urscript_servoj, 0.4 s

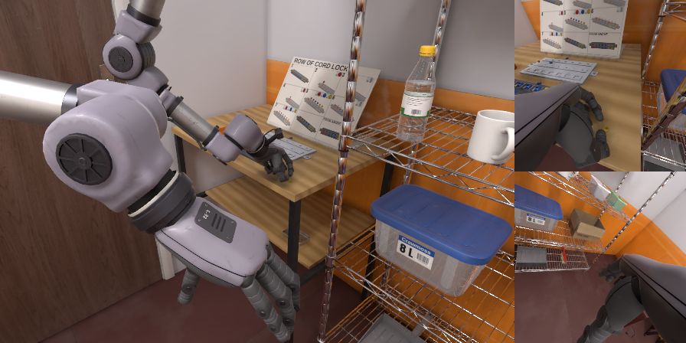R joints -58 0 137 0 -42 0, 167 -270 969, 0 0 -100, 100 0 0, 96, tips 15 -12 123, 26 105 124, 5 106 125, -16 106 122, -40 102 103. L joints -36 0 85 -62 -32 141, 231 320 810, 47 -16 -87, -17 -98 10, 5, tips 15 -32 108, 22 -61 110, 5 -43 74, -11 -40 66, -27 -38 59. Torso joints 638. Base. Camera 219 -541 1273, -8 89 -45, 100 9 -1
servoj([-1.0101, -0.0007, 2.3925, -0.0006, -0.7373, 0.0001]) # right
rq_move(0) # right
set_thumb([0.015, -0.012, 0.123]) # right
set_index([0.026, 0.105, 0.124]) # right
set_middle([0.005, 0.106, 0.125]) # right
set_ring([-0.016, 0.106, 0.122]) # right
set_little([-0.040, 0.102, 0.103]) # right
servoj([-0.6368, -0.0043, 1.4892, -1.0773, -0.5507, 2.4642]) # left
rq_move(241) # left
set_thumb([0.015, -0.032, 0.108]) # left
set_index([0.022, -0.061, 0.110]) # left
set_middle([0.005, -0.043, 0.074]) # left
set_ring([-0.011, -0.040, 0.066]) # left
set_little([-0.027, -0.038, 0.059]) # left
set_torso([0.638])
set_base([0.000, 0.000, 0.0000])

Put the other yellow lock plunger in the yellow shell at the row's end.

servoj([-0.6171, 0.0032, 1.4394, -1.1153, -0.5303, 2.5155]) # left
set_little([-0.027, -0.038, 0.060]) # left
set_base([0.000, 0.000, 0.0001])
